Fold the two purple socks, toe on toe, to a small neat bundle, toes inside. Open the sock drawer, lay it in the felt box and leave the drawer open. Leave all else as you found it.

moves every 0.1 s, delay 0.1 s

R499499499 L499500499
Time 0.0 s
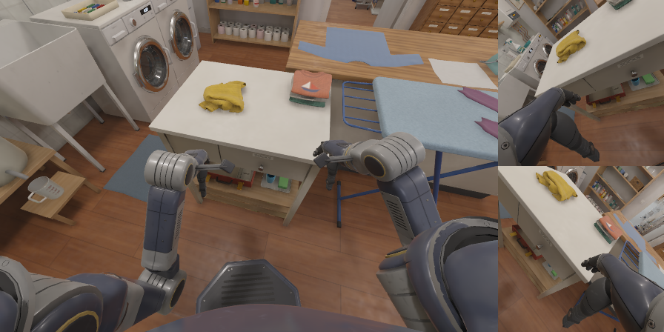C555 R554612330500600500493500600096t515488623i521606624m504606625r487607622l472604602e598610261 L465620329500600500508500400096t515512623i521394624m504394625r487393622l472396602e447627256

R499497499 L499497499
R500490499e500491500 L500490499e500491501
R500482499e500482499 L500482499e500482500
R500476499e501477502 L499476499e500478502
R499474499e502477505 L499475499e501479505
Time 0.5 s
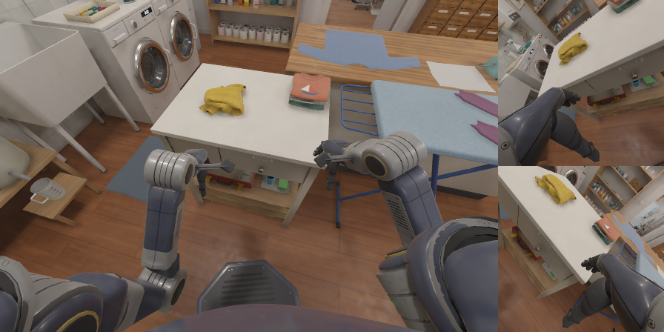C555 R554611330500600500492500600096t515488623i521606624m504606625r487607622l472604602e599611261 L465619328500600500508500400096t515512623i521394624m504394625r487393622l472396602e447628257

R499477499e501478503 L500477499e501479503
R499480499e500480500 L500480499e500480500
R500480499e499481499 L499480499e500480499
R500483499e498483496 L499484499e499481495
R499492499e497489494 L500492499e499487493
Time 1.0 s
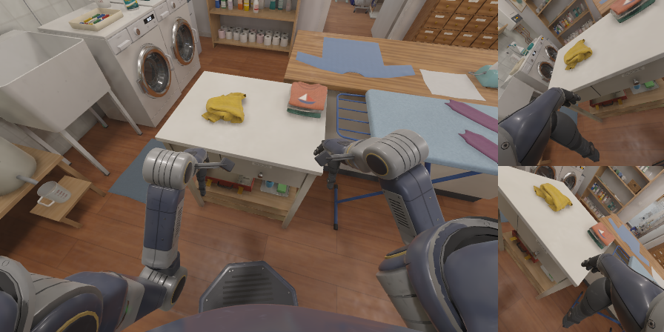C555 R554610330500600500493500600096t515488623i521606624m504606625r487607622l472604602e599611262 L465618328500600500508500400096t515512623i521394624m504394625r487393622l472396602e447628258

R499498499
hold
hold
hold
R501494506503500500500t500502501i500498501m500498500r500498500l500498501 L483491502503500500500t500498501i500502501m500502500r500503500l500502501
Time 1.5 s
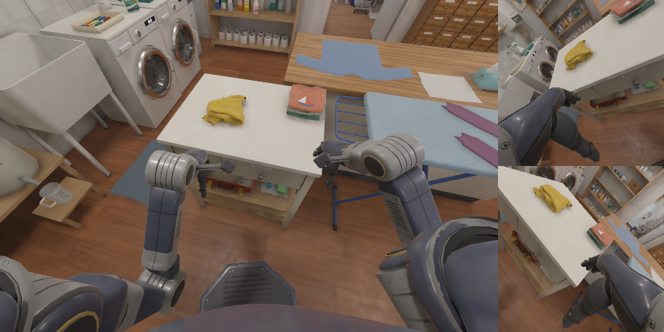C555 R554612330500600500493500600096t515488623i521606624m504606625r487607622l472604602e598610261 L465620328500600500508500400096t515512623i521394624m504394625r487393622l472396602e447627256

R502489513506500500500t500510501i500490501m500489500r500489500l500492504 L466483506506500500500t500490501i500510501m500511500r500511500l500508504
R502487515507500500500t500511501i500489501m500488500r500488500l500492504 L460480507507500500500t500489501i500511501m500512500r500512500l500508504
R502488515507500501500t500513500i500488500m500488500r500489500 L461480507507500501500t500487500i500512500m500512500r500512500
R502488515507500501500t500512500i500489500m500488500r500488500l501494503 L462481507507500501500t500488500i500511500m500512500r500512500l501506503
R502488515507500500500t500513500i500489500m500488500r500488500l501487503 L462481507507500501500t500488500i500511500m500512500r500512500l501513503
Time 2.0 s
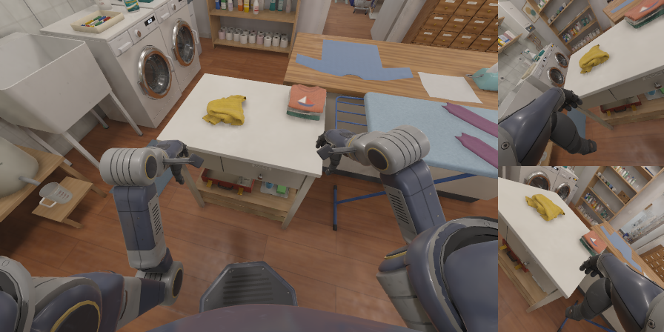C555 R556606338499599510493490599074t515502624i521591626m504592625r488593622l472596607e599609263 L447611333499599511507511401074t515498624i521409625m504408625r488408622l472404607e446627259

R502488515508500500500t500514500i500489500m500488500r500488500l500482502 L462481507507500500500t500486500i500511500m500512500r500512500l500518502
R502488515508500501500t500512500i500489500m500488500r500488500l500486501 L462481507507500500500t500488500i500511500m500512500r500512500l500514501
R502488515507500501500t500510500i500488500m500488500r500488500l500489500 L461481507507500501500t500490500i500512500m500512500r500512500l500511500
R502489514506500500500t500501500i500498500m500499500r500494500l500497500 L464482506507500501500t500492500i500505500m500505500r500505500l500504500
R502493508504500500500t501514497i500492498m500496499r500496500l500496500 L478489503t500498500i500505500m500504500r500504500l500504500
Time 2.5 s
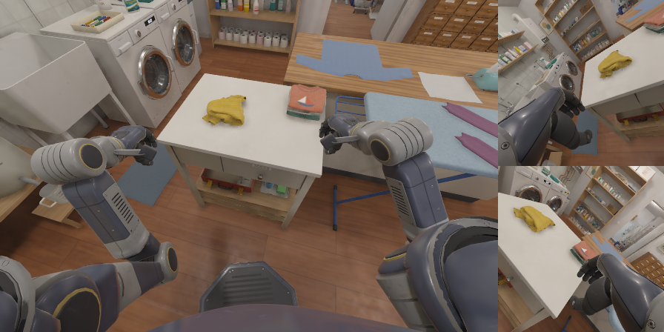C555 R557601346498597522493478597039t515520624i521574626m504574625r488574622l472575610e600608266 L428602337499597522507522403040t515481624i521426626m504426625r488426622l472425610e441625267

Rt500503500i500496500m500497500r500498500 Lt500497500
R500499499t500499500i500499500m500498500l500498500 L500499499501499500500t500494499i500506499m500503499l500501500
Rt501510498i500494499m500496499 Lt500498500i500501500m500501500
Rt500499500i500499500m500499500
Rt500509498i500495499m500497499
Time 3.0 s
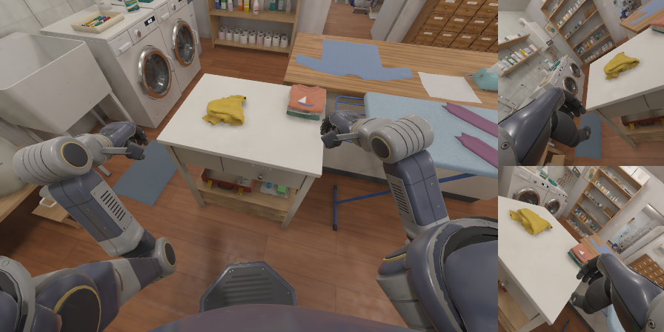C555 R557599349498597526493474596023t516530623i521567624m504569625r488570622l472572609e600608267 L423599338498596526507526404028t515474624i521432625m504431625r488430622l472428609e440624269

Rt499494502i500503501m500500501
R499499498 Lt500501500
L499500498
Rt500498500
hold
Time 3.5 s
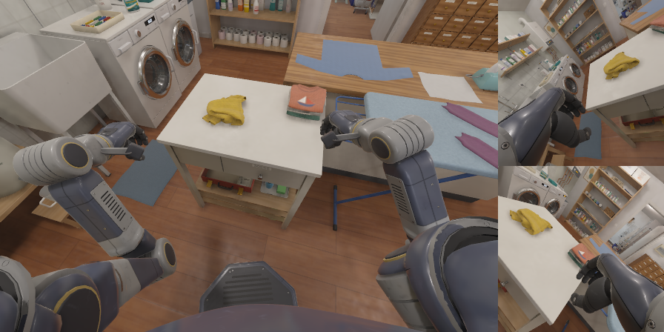C555 R557599348498597526493474596029t515525625i521569625m504569626r488570622l472572609e600608267 L422599338498596526508526404030t515476624i521431626m504430625r488430622l472428609e440624269

L500499499
hold
B500499500
B501495499
B502490498
B503485496
B504479495
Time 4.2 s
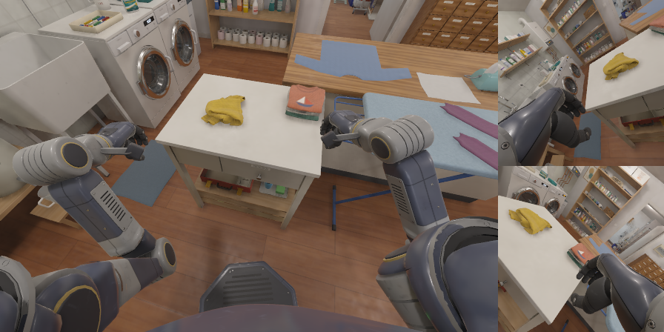C555 R557599348498597526493474596029t515525624i521569625m504569626r488570622l472572609e601608267 L423599338499596526508526404030t515476624i521431626m504430625r488430622l472428609e441624269

B505474494
B506469493
B507465492
B508460491
B509456490
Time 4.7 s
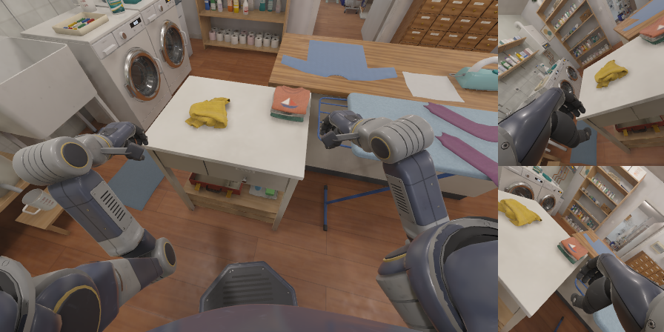C555 R557599349498597526493474596029t515525624i521569625m504569626r488570622l472572609e600608267 L423599338498596526508526404030t515476624i521431626m504430625r488430622l472428609e440624269

B510452489
B510448488
B510444488
B511441487
B512439486
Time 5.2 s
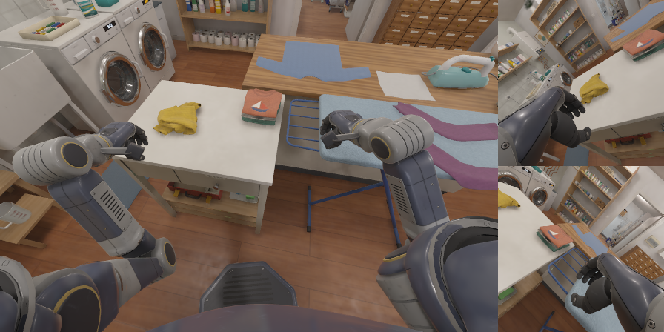C555 R557599348498597526493474596029t515525624i521569625m504569626r488570622l472572609e600608266 L423599338498596526508526404030t515476624i521431626m504430625r488430622l472428609e440624269

B512436485
B512434485
B513432485
B513431484
B513430484
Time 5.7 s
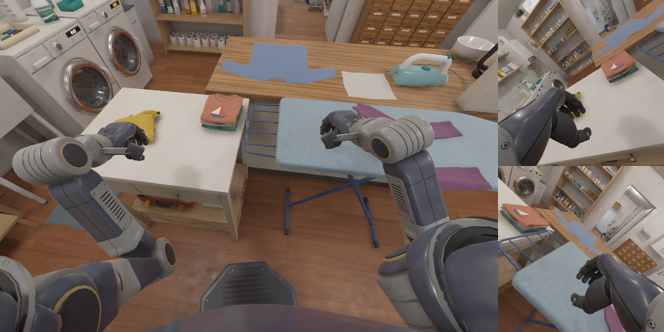C555 R557599348498597526493474596029t515525624i521569625m504569626r488570622l472572609e600608267 L423599338498596526508526404030t515476624i521431626m504430625r488430622l472428609e440624269

B514430484
B514430484
B513430484
B513430484
B513431484
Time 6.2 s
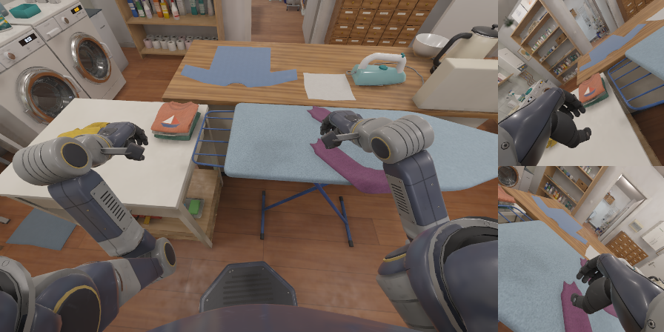C555 R557599348498597525493474596029t515525624i521569625m504569626r488570622l472572609e600608266 L423599338498596526508526404030t515476624i521431626m504430625r488430622l472428609e440624268

B513433485
B512435486
B512437486
B512439486
B511442487
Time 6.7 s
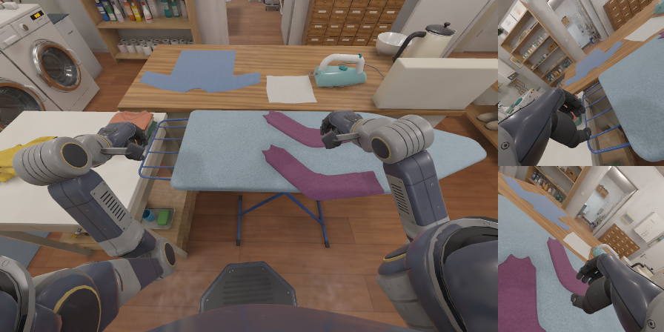C555 R557599348498597526493474596029t515525624i521569625m504569626r488570622l472572609e600608266 L422599338498596526508526404030t515476624i521431626m504430625r488430622l472428609e439624268

B510446488
B510450488
B509453489
B508457490
B508462491
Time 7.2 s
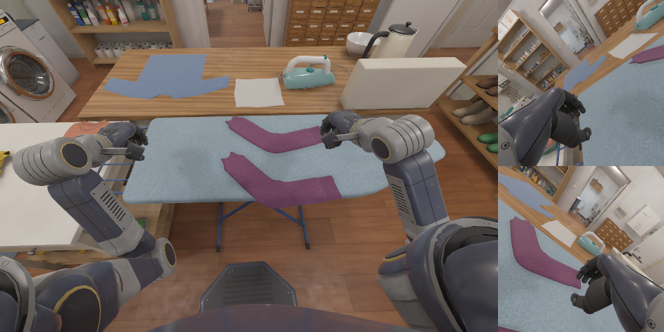C555 R557599348498597526493474596029t515525624i521569625m504569626r488570622l472572609e599608266 L422599338498596526507526404030t515476624i521431626m504430625r488430622l472428609e439624269

B507467492
B506471494
B505476495
B504481496
B502486497
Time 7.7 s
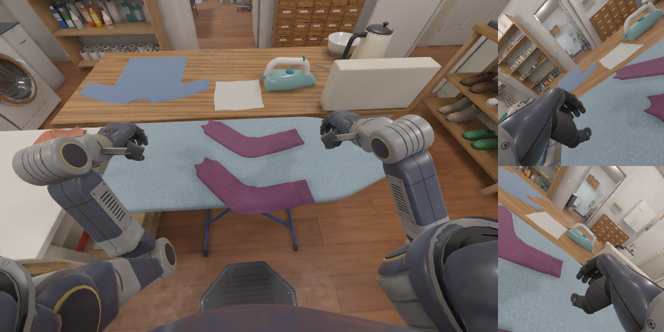C555 R557599348498597526493474596029t515525624i521569625m504569626r488570622l472572609e599608266 L422599338498596526508526404030t515476624i521431626m504430625r488430622l472428609e439624269

B501491498
hold
hold
hold
R487506487496500500500 L518507502496505500500
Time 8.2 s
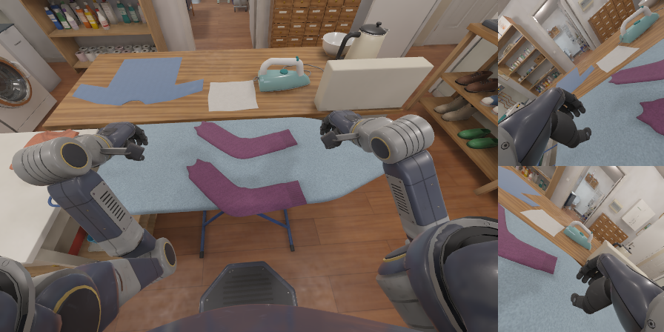C555 R557599348498597526493474596029t515525624i521569625m504569626r488570622l472572609e599608267 L422599338498596526508526404030t515476624i521431626m504430625r488430622l472428609e439624269

R476513475493501500500 L539513506493510501500
R472516472492501499500 L545515507492511501500
R472516472492501499500 L544516506491511501500
R471515471491501499500e492502513 L544516506491511501500
R471515471491501499500e491501516 L544516506492511501500
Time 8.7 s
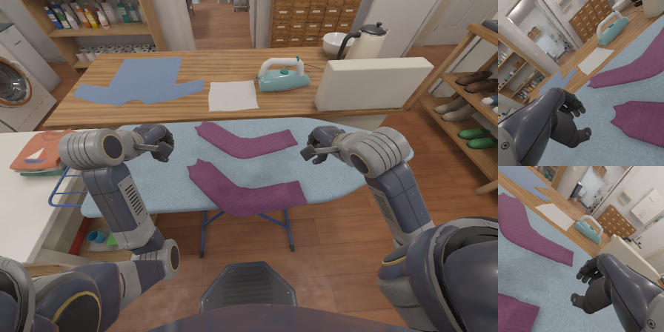C555 R546606337499599515494485599029t515525624i521569625m504569626r488570622l472572609e595611269 L440606341500599514492514401030t515476624i521431626m504430625r488430622l472428609e442624269

R472515472491501499500e487504516 L544515506492511500500
R474514473492501500500e485505515 L541514506492511500500
R484509483495500500500 L525509503495507500500
R494503494498500500500 L508502500
hold
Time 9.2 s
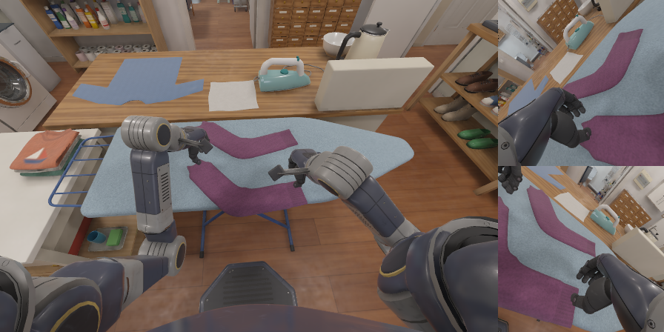C555 R532613323500600500495500600029t515525624i521569625m504569626r488570622l472572609e590612276 L462613343500600500473500404030t515476624i521431626m504430625r488430622l472428609e446622273

hold
L499500499
hold
hold
R501499500
hold
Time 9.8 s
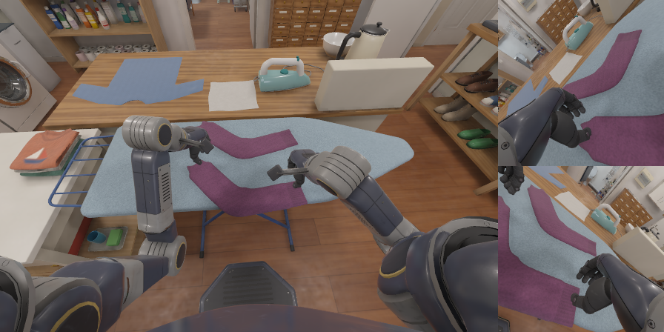C555 R532613323500600500496500600029t515525624i521569625m504569626r488570622l472572609e589612277 L462613344500600500473500404030t515476624i521431626m504430625r488430622l472428609e446622273

R500500499
hold
hold
R497513499 L497513499
R495525498 L495526500
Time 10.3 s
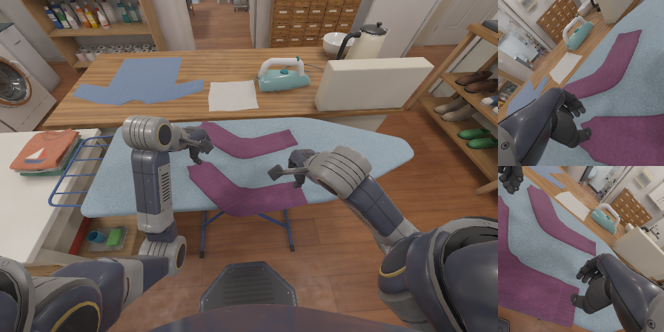C555 R532613323500600500496500600029t515525624i521569625m504569626r488570622l472572609e590612276 L462613344500600500473500404030t515476624i521431626m504430625r488430622l472428609e446622273

R496525498 L496525500
R498518499e503502483 L499517499
R499509499 L500509499
R500503499
hold
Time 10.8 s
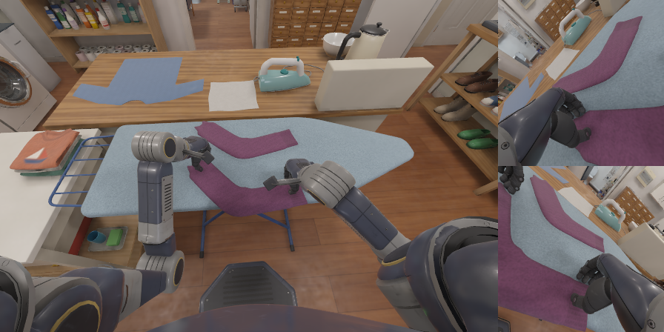C555 R531624323500600500496500600029t515525624i521569625m504569626r488570622l472572609e590615266 L461624344500600500473500404030t515476624i521431626m504430625r488430622l472428609e445625265

hold
Rt500504500i500495500m500494500r500495500l500495500 Lt500495500i500506500m500505500r500505500l500505500
hold
Rt500504500i500494500m500494500r500495500l500495500 Li500506500m500505500r500505500l500505500
Rt500505500i500494500m500494500r500495500l500494500 Lt501494500i500506500m500505500r500505500l500506500
Ri500494500m500494500r500495500l500494500 Li500506500m500505500r500505500l500506500
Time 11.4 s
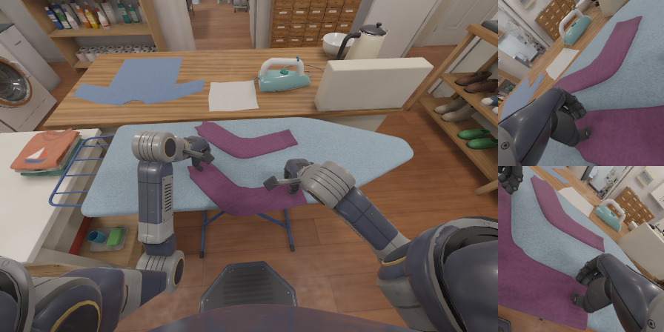C555 R531624323500600500495500600022t515526624i521564626m504563626r488565622l472567610e590616266 L461624344500600500473500404023t514474625i521437626m504435625r488435622l472433610e445625265

Rt500503500i500494500m500494500r500494500l500494500 Lt501498500i500507500m500505500r500505500l500506500
Rt500501500i500494500m500494500r500494500l500494500 Li500507500m500505500r500505500l500506500
Ri500494500m500494500r500494500l500494500 Li500507499m500505499r500505500l500506500
Ri500493499m500494499r500494500l501494500 L500502500i500507499m500506500r500506500l501506500
Ri500493499m500494499r500494500l501494500 Li500506499m500505500r500506500l501506500
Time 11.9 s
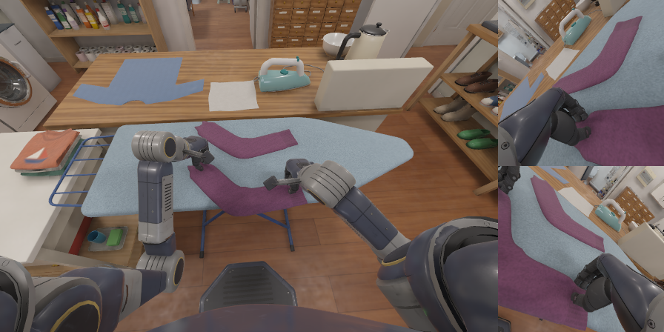C555 R531624323500600500496500600013t515526625i521555626m504554626r488556622l472557610e590616266 L461624344500600500473500404014t515474625i521447626m504443625r488443622l472443610e445625265

Ri500494499m500495500r500494500l500494499 Lm500505500r500506500l500506500
Rt501512498m500498499r500495500 Lm500506500r500506500
Rt503528492i499490496m501495497l500498500 Lm500505500
Rt505540483i498483492m501492495 Lt501481495i499506498m500503498
Rt505539481i497480490m501490495 Lt503466488i498514494m501506496
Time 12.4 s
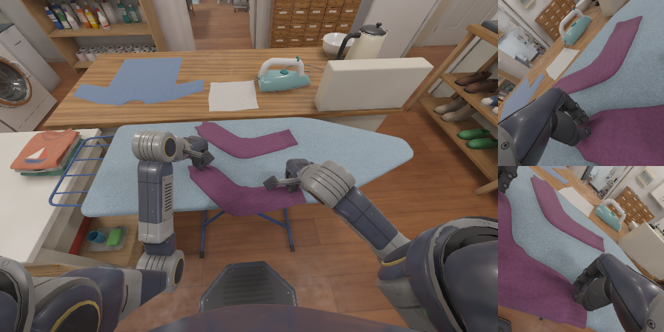C555 R531624323500600500495500600000t515533624i521547625m504547624r487548622l472549609e590616266 L461624344500600500473500404007t515474625i521453625m504452626r487452622l472451610e445625265

Rm500489495 Lt505458480i498519490m501508494
Rt505538480i497480489m501489494 Lt505462481
Rt505539480i497479489 Li497520489m500508495
R499491502 L500491500501500500500t506464482m499508496
R497474505502500500500 L500474501502500500500m500509496
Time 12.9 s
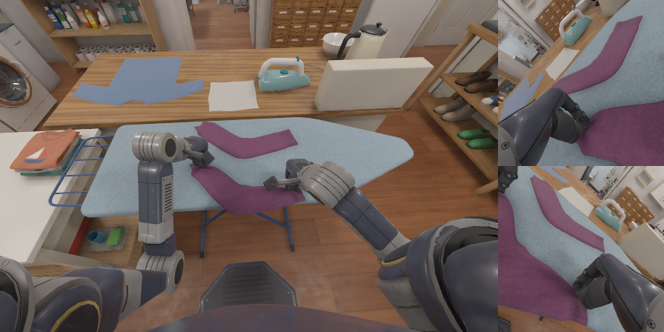C555 R531624323500600500495500600000t515536624i522548625m504547625r487547622l472549609e590616266 L461624344500600500473500404000t513463623i521454624m505454624r488454622l472451610e445625265

R494462509504498500500e494488544 L497462504504499499500t507465482
R492460514506497500500e497481547 L493460507505497498500m502510495
R491462518507497501500e498479541 L490462509507496498500m501511494
R491464521508496501500e498478535 L489463510508496498500
R491464522509495501500e498478531 L489463511508496498500
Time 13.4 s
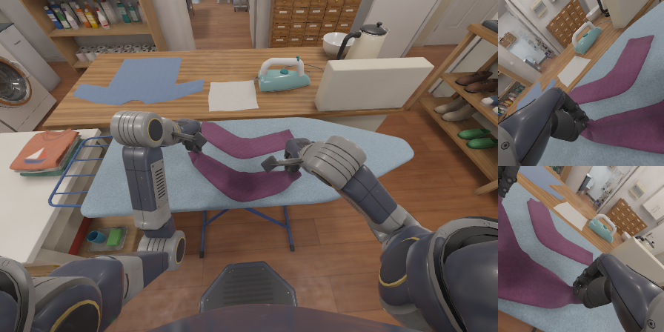C555 R528606330499600508492492599000t515537624i522548625m504547625r487547622l472549609e587608286 L458606347502600508477508403000t512460623i521454624m504453625r488453622l472451610e445621276

R491464522509495501500e498478528 L488464511508495498500i497520489
R493472517507497501500 L491473509507496499500
R497487507 L496487504
R500497500
R501499498501500500500 Lt507468482
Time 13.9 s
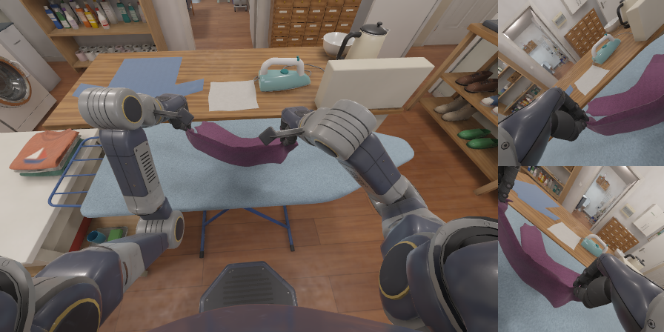C555 R524590340497598520486480597000t515537624i522548625m504547625r487547622l472549609e586599299 L454591353503598520484521404000t513458622i521453624m504456624r488453622l472451610e444615286

hold
hold
hold
hold
hold
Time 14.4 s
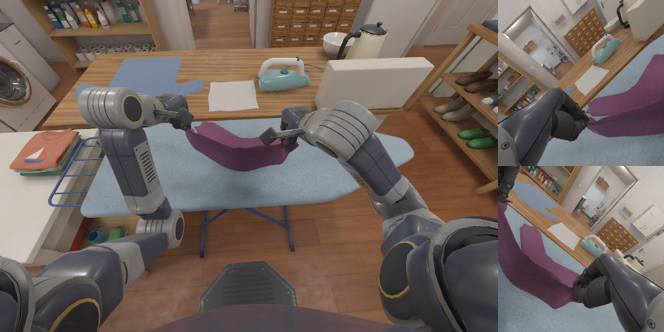C555 R524590340497598521486479597000t515538623i522548625m504547625r487547622l472549609e586599299 L454591353503598520484521404000t513458622i521453624m504456624r488453622l472451610e444615286

hold
hold
hold
hold
hold
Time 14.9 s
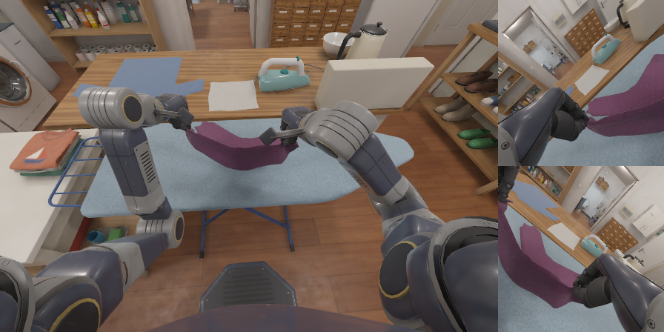C555 R524590340497598521486479597000t515538623i522548625m504547625r487547622l472549609e586599299 L454591353503598520484521404000t513458622i521453624m504456624r488453622l472451610e444615286

hold
R501515511494500499500 L502515511495500500500
R503530522489500498500 L504530522489500501500
R504536527488500498500 L505535527488500502500
R504534527489500499500 L505533527489500502500
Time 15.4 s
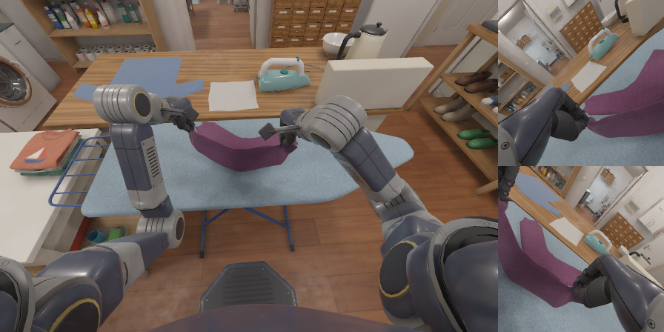C555 R525595344498599514486485598000t515538623i522548625m504548625r487547622l472549609e586601297 L454595357503599515484515403000t513458622i521453624m504456624r488453622l472451610e445615287

R504531526493500499500e501503496 L505531526493500502500
R504527526497500499500 L505527526497500501500
R505523527 L504524526
R505520527 L504520527
R505515526 L503515526
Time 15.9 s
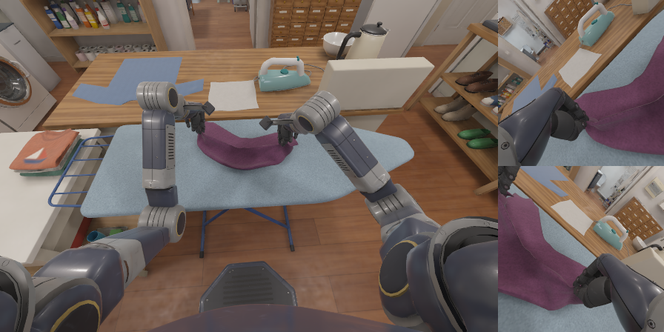C555 R527614360501600499485501599000t515538623i522549625m504548626r487547622l472549609e586603295 L457614373500600499483499401000t513458622i521453625m504456624r487453622l472451610e445612289

R505511524 L503511525
R505508523 L503509524
R504507521 L503507521
R502504513 L502503512
L501500503
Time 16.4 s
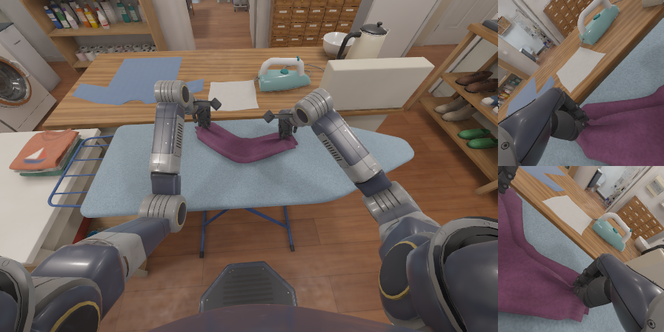C555 R530620372501600500485501599000t515539623i522549625m504548626r487547622l472549609e584602297 L459620385500600499483499401000t513458622i521453625m504456624r487453622l472451610e446608295

hold
hold
hold
hold
R500500501t505535482e502496502 L499500502t507469483
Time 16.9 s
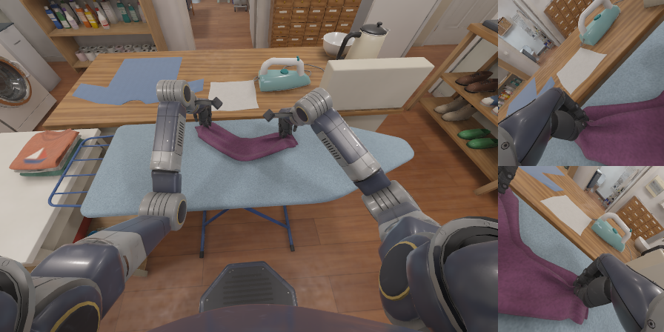C555 R530621374500600500485500599000t515539623i522549625m504548626r487547622l472549609e584602297 L459621388500600500483500401000t513458622i521453625m504456624r487453622l472451610e446608295

R501500503t504526488i497485493m501495496r499505500l499505501 L500500504t505476488i498513493m501502497r499495500l499496500
R501499504t501504497i499504499m500511500r499518502l498516501 L500499504t503498498i500492501m500486501r499482502l498484501
R501499504t500483501i500520500m500519500r499527502l499524500 L500499504t502519502i501477501m499478502r499473502l499477501
R501499504t500478502i498521501m500523501r500517499l501521499 L500499504t502526503i499477501m500475502r500483499l502479499
R501500504t500479502i498520500m500517500r501508498 L501500504t502523502i499480499m501484500r501492498
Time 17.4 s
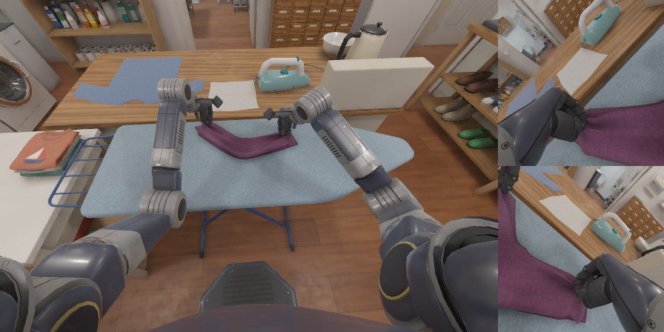C555 R531621376500600500485500599004t515538622i522556625m504558625r486564624l470564611e585601298 L459621390500600500483500401002t514460622i522443626m503443625r486436624l470436611e446606296

R501500504t500492500i499509499m500508499r501504498l502505499 L501500504t500510500i499491499m501491499r501496498l501494499
R500499504 L500499504t500502500i500497500l500498500
R500499504 L500499504t500499500m500498500
R501499505 L500499505r500499500
R502499507 L501499507
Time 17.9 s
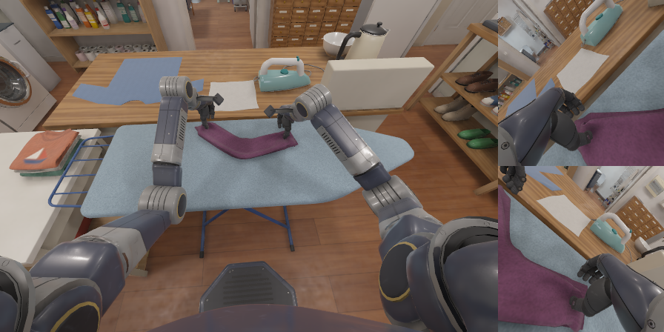C555 R531621379500600500485500599041t515519624i521575625m504574625r487575621l473577609e584600299 L460621393500600500483500401041t515482624i521425625m504426625r487426621l472423609e447604298

R502499510 L501499510
R502498513 L502498513
R502494514 L502494514
R502480512 L502481511
R501469508 L501469508
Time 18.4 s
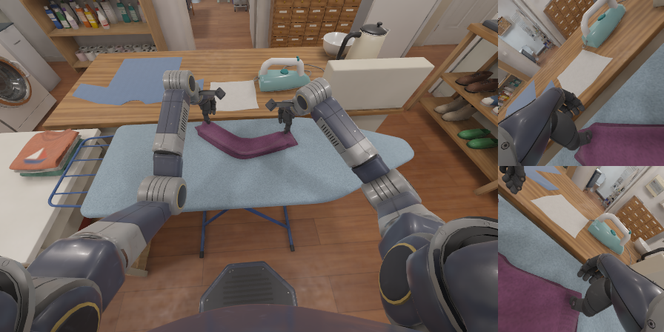C555 R533621385501600500485500599041t515519624i521575625m504574625r487575621l473577609e583597302 L461621398500600500483500401040t515481624i521425626m504426625r487425621l472423609e447599303

R500477503 L500476504
hold
R500499499
hold
R502499498500499501500t500495500i500505500m500505500r500505500l500505500 L501499497500502500500t500505500i500496500m500495500r500495500l500495500
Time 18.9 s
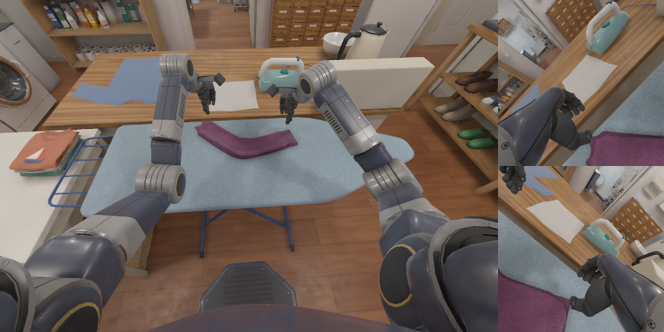C555 R533612388501600500485500599041t515519624i521575625m504575625r487575621l473577609e583592306 L461612402500600500483500401040t515481624i521425626m504426625r487425621l472423609e448593306

R511496491501496501500t500487500i500513500m500513500r500513500l500513500e512501492 L506498490500511500500t500510500i500490500m500490500r500490500l500490500
R522492484502492501500t500480500i500520500m500520500r500517501l500516498 L511497483500521500500
R528490481503490501500t500479500i500520500m500524500r500521500l500517495 L513497479500526500500i500495500
R528491481503490501500t500481499i500515500m500519500r500519500l499514493 L513497479500527500500
R527491482502490501500 L513498479500527500500
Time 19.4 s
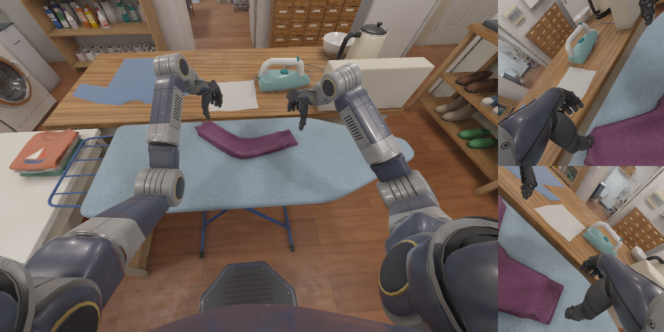C555 R543609382498600504473496596089t515496624i521598625m504600625r487598622l473596607e590594300 L466611395500600500453500412059t515490624i521416626m504416625r487416621l472413609e446595305

R527491482502489501500i500505499r500506499 L513498479500527499500
R527491482502489502500 L513497479500527499500
R527491482502490502500 L513497479499527500500
R527491482502490501500 L513497480499527500500
R528491482502490501500e513499483 L513497480500527500500
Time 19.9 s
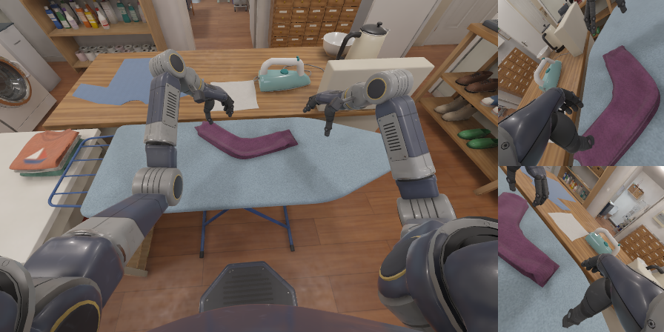C555 R558604373495600508455491589096t515488623i521606624m504606625r487607621l472601604e598598288 L474610384500600500415500447060t515491624i521416626m504416625r487416621l472413609e445595305

R527491482502490501500 L513497479500527500500
R527490481502490501500 L514498479500527500500
R527491481502490501500 L513497480499526499500
R527491482502490501500 L513497480499526499500
R527491482502490502500 L513498479500527500500
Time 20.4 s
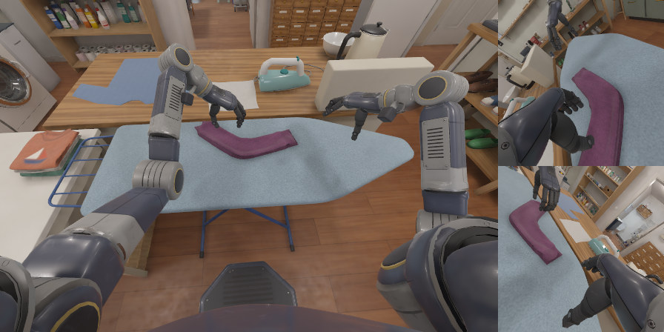C555 R572600364491599511440486579096t515488623i521606624m504606625r487607621l472601604e604598279 L481609374500600500400500491060t515491624i521416626m504416625r487416621l472413609e447591308

R525491483502491501500 L512497480500525500500
R515494489501494500500 L507498487500515500500
R504498496500498500500
hold
hold
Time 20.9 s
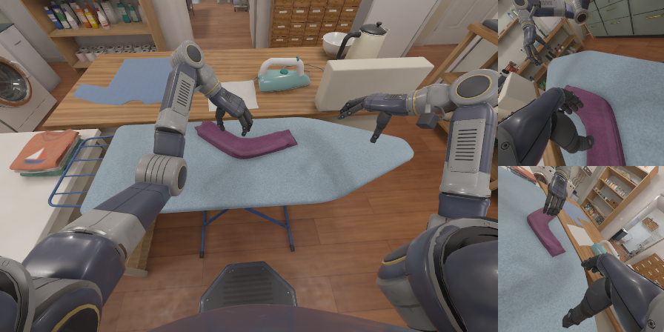C555 R582597358488598512431483570096t515488623i521606624m504606625r487607621l472601604e606597275 L486608367500600500403500525060t515491624i521416626m504416625r487416621l472413609e449588309

hold
hold
hold
R499499498 L499498498
hold
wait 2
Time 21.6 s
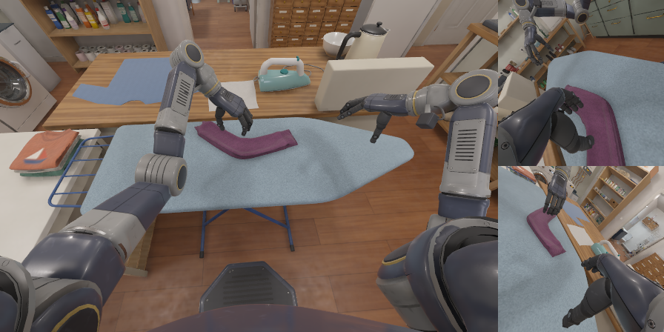C555 R582597358488599512431483570096t515488623i521606624m504606625r487607621l472601604e606597275 L486608367500600500403500525060t515491624i521416626m504416625r487416621l472413609e449588309

L499513497
L500526496
L500529496
L499526496
L499521497
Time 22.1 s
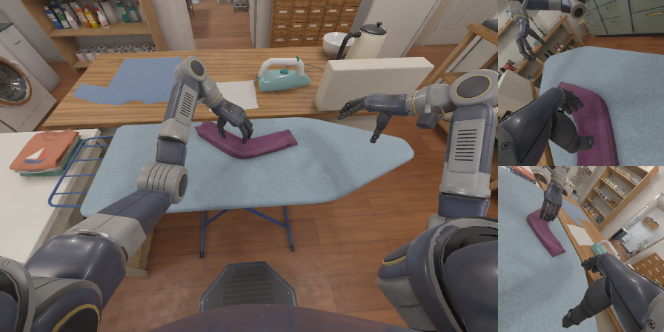C555 R582597358488599512431483570096t515488623i521606624m504606625r487607621l472601604e606597275 L486618366500600500403500525060t515491624i521416626m504416625r487416621l472413609e449593307

L499515498
L499507499
hold
L499502499
hold
Lt500494501i500504500m500504501r500504500l500504500
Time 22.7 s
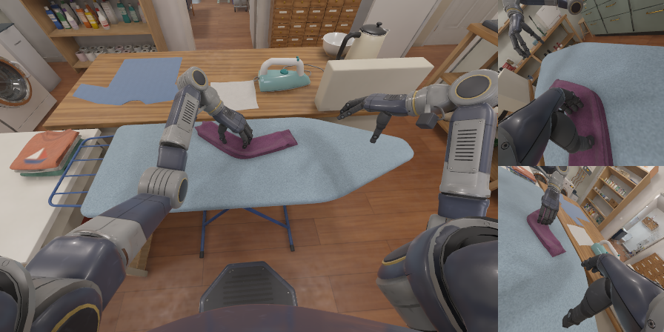C555 R582597358488599512431483570096t515488623i521606624m504606625r487607621l472601604e606597275 L486623366500600500403500525060t515491624i521416626m504416625r487416621l472413609e448596305

Lt500493501m500505501r500505500
Lt500494500i500505500m500505500r500505500l500504500
Li500505500m500505500r500505500l500504500
Lt500496500i500505500m500505500r500505500l500504500
Lt500496500i500505500m500505500r500505500l500504500
